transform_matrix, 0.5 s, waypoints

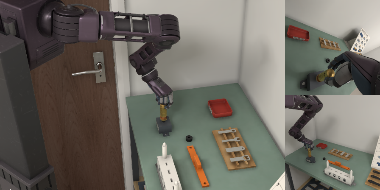R 403 -256 978, 0 0 -100, 6 -100 0, 22, tips 13 17 105, 20 51 106, 5 53 106, -8 34 55, -18 33 50. Base. Camera -754 -1163 2041, 62 54 -57, 64 -77 -4
matrix: 0.998 0.058 0.003 0.403 0.058 -0.998 0.001 -0.256 0.003 -0.001 -1.000 0.978; gripper: 0.022; thumb: 0.013 0.017 0.105; index: 0.020 0.051 0.106; middle: 0.005 0.053 0.106; ring: -0.008 0.034 0.055; little: -0.018 0.033 0.050
base: 0.000 0.000 0.000

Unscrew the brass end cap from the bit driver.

matrix: 0.998 0.062 0.001 0.404 0.062 -0.998 0.002 -0.253 0.001 -0.002 -1.000 0.977; gripper: 0.004; thumb: 0.014 0.030 0.102; index: 0.019 0.046 0.104; middle: 0.005 0.047 0.103; ring: -0.008 0.034 0.052; little: -0.017 0.033 0.047
base: 0.000 0.000 0.001
